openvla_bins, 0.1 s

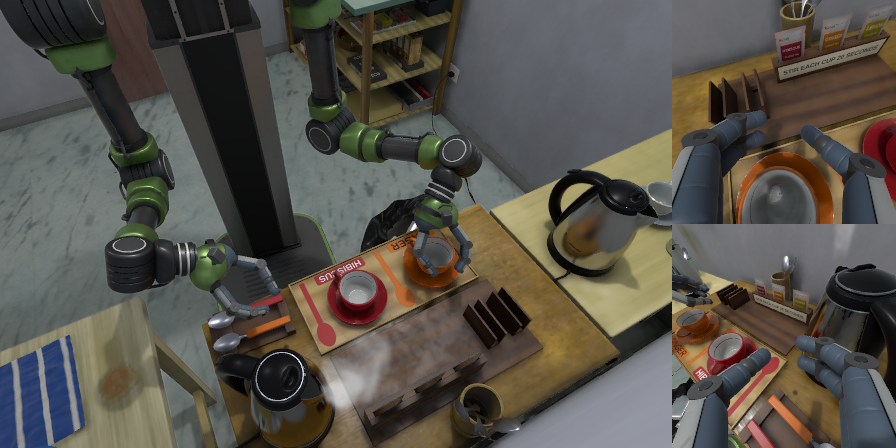R -130 138 737, 82 55 14, -40 74 -54, 26, tips 0 -22 146, 12 21 146, -12 21 146. L 235 92 857, 21 97 9, -98 20 7, 36, tips 0 26 145, 12 -26 146, -12 -27 146. Base. Camera 865, -3 -61 -80

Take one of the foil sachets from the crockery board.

128 128 128 128 128 128 54 128 128 128 128 128 128 128 128 128 128 136 120 122 140 134 51 128 129 128 128 125 128 128 125 128 128 128 128
